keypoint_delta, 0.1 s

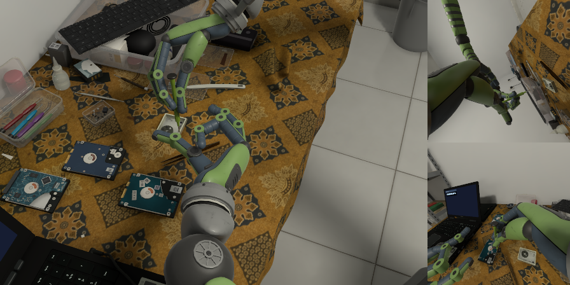R -57 565 538, -18 68 -71, -98 -8 17, 1, tips 15 34 146, 23 49 143, 7 50 144. L -39 540 469, -52 11 85, -85 2 -52, 51, tips 16 4 144, 15 -89 144, 6 -34 83. Camera 1453, 0 78 63, 100 0 0

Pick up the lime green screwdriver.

R493494523483517521492514518t501508499i499495498m500496497 L493504511473537453462532482t500504498i500499500m500500499
